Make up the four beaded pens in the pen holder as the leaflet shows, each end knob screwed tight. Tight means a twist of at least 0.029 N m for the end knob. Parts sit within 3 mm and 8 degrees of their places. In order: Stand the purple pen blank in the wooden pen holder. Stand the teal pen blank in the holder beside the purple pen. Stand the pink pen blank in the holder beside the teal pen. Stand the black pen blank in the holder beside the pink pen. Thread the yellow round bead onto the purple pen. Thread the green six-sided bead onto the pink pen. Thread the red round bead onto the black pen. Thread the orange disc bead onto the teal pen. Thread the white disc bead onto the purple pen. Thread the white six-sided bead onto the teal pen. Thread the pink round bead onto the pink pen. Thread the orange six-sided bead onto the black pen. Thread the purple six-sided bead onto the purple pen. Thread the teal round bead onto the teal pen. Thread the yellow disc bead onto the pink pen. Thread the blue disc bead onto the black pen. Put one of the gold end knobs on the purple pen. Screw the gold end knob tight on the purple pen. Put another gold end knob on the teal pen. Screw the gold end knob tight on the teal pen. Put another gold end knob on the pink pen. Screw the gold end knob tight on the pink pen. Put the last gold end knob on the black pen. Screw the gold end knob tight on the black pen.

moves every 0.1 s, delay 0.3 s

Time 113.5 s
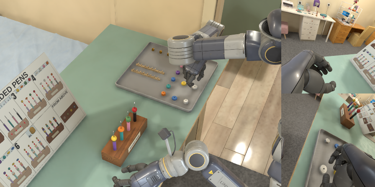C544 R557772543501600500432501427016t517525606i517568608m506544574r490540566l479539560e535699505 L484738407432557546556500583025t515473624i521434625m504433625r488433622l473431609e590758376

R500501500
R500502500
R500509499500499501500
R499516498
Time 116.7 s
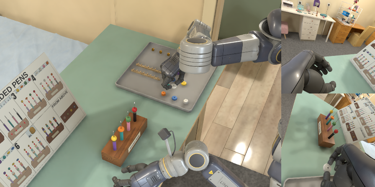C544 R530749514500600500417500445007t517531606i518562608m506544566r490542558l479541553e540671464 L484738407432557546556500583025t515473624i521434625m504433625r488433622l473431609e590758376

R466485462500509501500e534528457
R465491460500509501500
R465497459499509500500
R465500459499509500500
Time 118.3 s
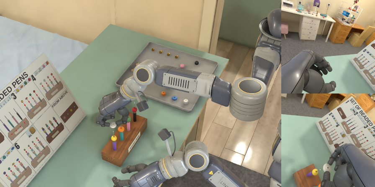C544 R476737455500600500401500486007t517531606i518562608m506544566r490542558l478541553e571679427 L484738407432557546556500583025t515473624i521434625m504433625r488433622l473431609e590758376

R502501502500501500500
R502502502
R501508500499500501500
R501514499499500502500
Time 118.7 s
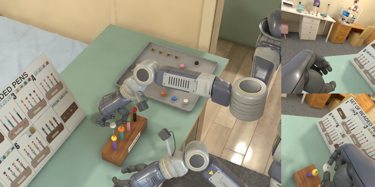C544 R476737454499600500401500487007t517531606i518562608m506544566r490542558l478541553e571679427 L484738407432557546556500583025t515473624i521434625m504433625r488433622l473431609e590758376

R501514500500500502500i500495498
R501513500
R501513500499500501500
R502515500e498504500
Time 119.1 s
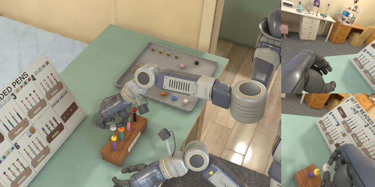C544 R476740454498600500401498487007t517531606i518562608m506544566r490542558l478541553e572681427 L484738407432557546556500583025t515473624i521434625m504433625r488433622l473431609e590758376

R502517501e498504501
R501517499
R501511499t501503500
hold
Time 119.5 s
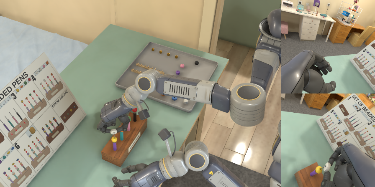C544 R476746454497600499401497487006t517531606i518560607m506544566r490542558l478541553e572684427 L484738407432557546556500583025t515473624i521434625m504433625r488433622l473431609e590758376

hold
hold
hold
R501496500
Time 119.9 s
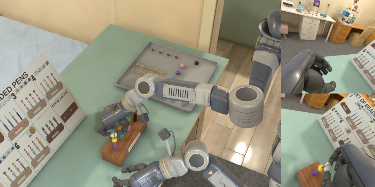C544 R476749454497600499401497487005t517532606i518560607m506544566r490542558l478541553e571686427 L484738407432557546556500583025t515473624i521434625m504433625r488433622l473431609e589758376

R501488501
R501473502t501503499i501496499
R504462506i500498499l500500501e501478500
R510470522i500499500m500500501r500500501l500499501e498478502
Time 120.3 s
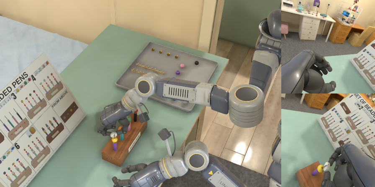C544 R476748455497600499401497487004t517532607i518559607m506544566r490542558l478541553e571686427 L484738407432557546556500583025t515473624i521434625m504433625r488433622l473431609e589758376

R515484541501501500500i500499500m500500502e490485507
R517495550t500501501i500499502m500500509r500498508l501498506e486492509
R511499533500501499500t499503501i500497502
Rt499504501i500496501
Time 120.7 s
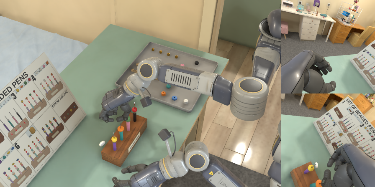C544 R478736458497600499401497487001t518535606i519557606m506544566r490542559l478541553e571679427 L484738406432557546556500583025t515473624i521434625m504433625r488433622l473431609e590758376

Rt500504500i501495500l500500502
R502500500t500504500
Rt500504500
Rt500504499
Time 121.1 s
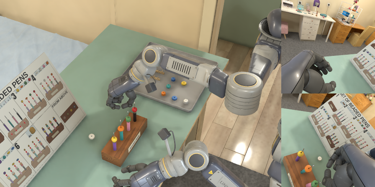C544 R482735472498600500401498489000t517538607i519554608m507544574r490540566l479539559e568677429 L484738407432557546556500583025t515473624i521434625m504433625r488433622l473431609e590758376

Rt500502498i500496498m500500499r500501499l500500499
Rm500500497r500500497l501500498
Rt501501498l501500497
R501501500m500500497r500500497
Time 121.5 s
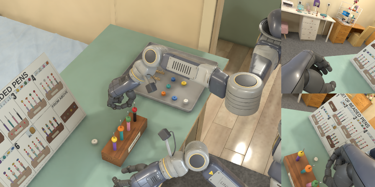C544 R482734472498600500401498489000t517541607i519553609m506544575r490540567l478539560e568677429 L484738407432557546556500583025t515473624i521434625m504433625r488433622l473431609e590758376

R501500500m500500498
R501493501t500500499i500501499
R501483501t500493501i499509500m500500501r500500501l500500501
R501471501t500489501i498516500m500500502r500500502l500500502e501495500
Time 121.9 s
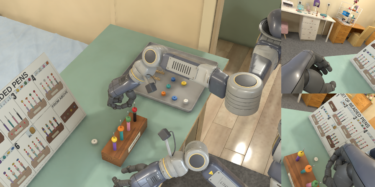C544 R482735472498600500401498489000t517540606i519551608m507544571r490540563l479539557e568677429 L484738407432557546556500583025t515473624i521434625m504433625r488433622l473431609e590758376

R501462501t500487500i498515500e498501501
R502465501t500491500m499500502r500500502l500500502e496504502
R502475501m500500502e497500502
R501487501
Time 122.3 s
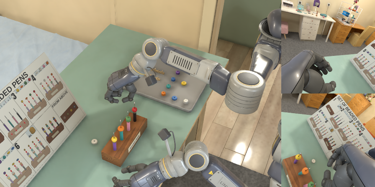C544 R482725472497600500401497489006t517532607i518562608m507544572r490540564l479539558e568675429 L484738407432557546556500583025t515473624i521434625m504433625r488433622l473431609e590758376

Rm500500501
hold
hold
hold
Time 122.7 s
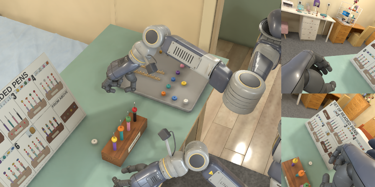C544 R482715472498600500401498489015t518526607i517568608m506544574r490540566l478539559e568675430 L484738407432557546556500583025t515473624i521434625m504433625r488433622l473431609e590758376

hold
R502501501
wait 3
R501500501
R499497503500500502500
R496492505500500503500e496503502
R493487508501501504500e493504504
R490482509501501505500e491506505
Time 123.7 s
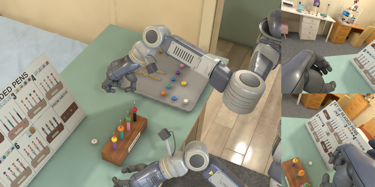C544 R482716472498600500401498489015t518525607i517568608m506544574r490540566l478539559e568675430 L484738407432557546556500583025t515473624i521434625m504433625r488433622l473431609e590758376

R487477511501501506500e488508507
R486474512502500507500e487510508
R486471512503500508500e484512511
R486468511504499509500e483512513
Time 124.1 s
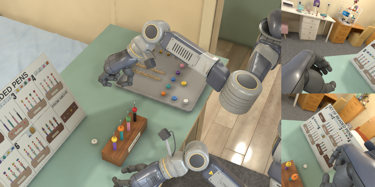C544 R479710474492600501401492489015t518525607i517568608m506544574r490540566l478539559e565677431 L484738407432557546556500583025t515473624i521434625m504433625r488433622l473431609e590758376

R487466510506498509500e482512514
R487466508507497508500e481513517
R488467506507497508500e480514520
R489470503508496507500e479518524
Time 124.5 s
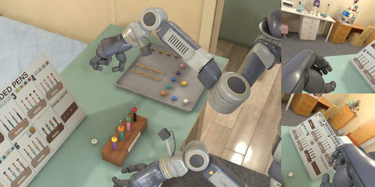C544 R472697479480598506402481489015t518525607i517568608m506544574r490540566l478539559e559682436 L484738407432557546556500583025t515473624i521434625m504433625r488433622l473431609e590758376

R489472499509495507500e479517526
R489475495508493506500e480515528
R488478491507492506500e479512532
R487482488506490506500e480513536
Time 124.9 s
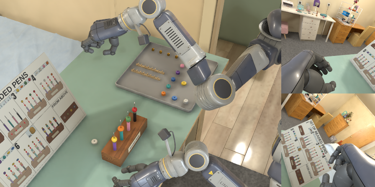C544 R465682482469594516406472481015t518525607i517568608m506544574r490540566l478539559e551689444 L484738407432557546556500583025t515473624i521434625m504433625r488433622l473431609e590758376

R488487484504488505500e481512539
R489493482502487503500e483509540
R491499481501487501500e486507540
R493507482499487499500e488506541
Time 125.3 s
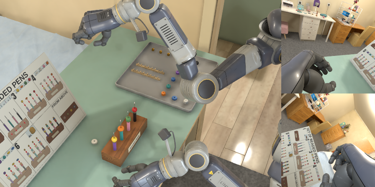C544 R460672479460589523411468469015t518525607i517568608m506544574r490540566l478539559e542696457 L484738407432557546556500583025t515473624i521434625m504433625r488433622l473431609e590758376

R495514484498487497500e491505539
R498520488497488494500e493503539
R501526491496489491500e495502539
R503531495496491489500e499505538
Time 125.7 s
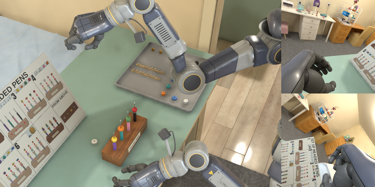C544 R454671470454587517420468449015t518525607i517568608m506544574r490540566l478539559e536700475 L484738407432557546556500583025t515473624i521434625m504433625r488433622l473431609e590758376

R505534498495492488500e500503537
R507535501494493487500e501502535
R509534505494495486500e503501532
R510533507494497486500e504501529
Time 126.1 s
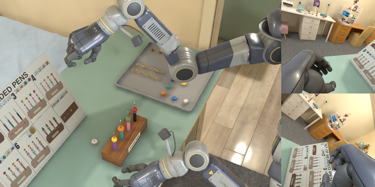C544 R454682465464593508425476438015t518525607i517568608m506544574r490540566l478539559e535702491 L484738407432557546556500583025t515473624i521434625m504433625r488433622l473431609e590758376

R511532508494498486500e505500528
R511530510494499487500e505500525
R510526511494499488500e505500520
R510522510495500489500e505499517
